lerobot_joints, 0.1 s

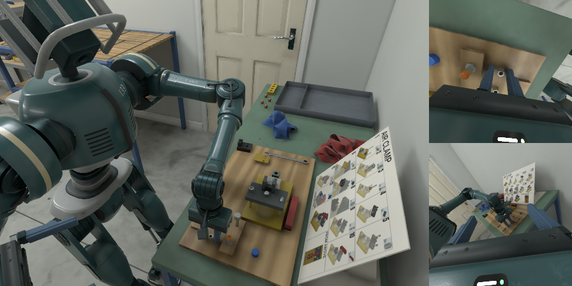R joints -21 30 59 134 -56 79 -25, 293 -302 1149, 57 82 -7, 77 -57 -30, 110. L joints 88 8 -110 92 -92 70 -6, 402 -28 877, -1 -1 -100, -100 1 1, 27. Torso joints 429. Base. Camera 599 -424 1542, -33 73 -60, 92 39 -3
{"right_j1.pos": -20.8, "right_j2.pos": 29.9, "right_j3.pos": 58.6, "right_j4.pos": 133.9, "right_j5.pos": -55.7, "right_j6.pos": 79.4, "right_j7.pos": -24.6, "right_grip.pos": 100, "left_j1.pos": 88.0, "left_j2.pos": 7.8, "left_j3.pos": -109.5, "left_j4.pos": 91.8, "left_j5.pos": -92.0, "left_j6.pos": 69.9, "left_j7.pos": -6.0, "left_grip.pos": 25, "t1.pos": 429.4, "forward.pos": 0.0, "left.pos": 0.0, "turn_left.pos": 0.0}

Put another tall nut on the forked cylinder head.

{"right_j1.pos": -20.8, "right_j2.pos": 29.9, "right_j3.pos": 58.6, "right_j4.pos": 133.9, "right_j5.pos": -55.7, "right_j6.pos": 79.4, "right_j7.pos": -24.6, "right_grip.pos": 100, "left_j1.pos": 88.2, "left_j2.pos": 8.0, "left_j3.pos": -109.7, "left_j4.pos": 92.6, "left_j5.pos": -92.6, "left_j6.pos": 69.6, "left_j7.pos": -5.3, "left_grip.pos": 0, "t1.pos": 429.4, "forward.pos": 0.1, "left.pos": 0.0, "turn_left.pos": 0.0}
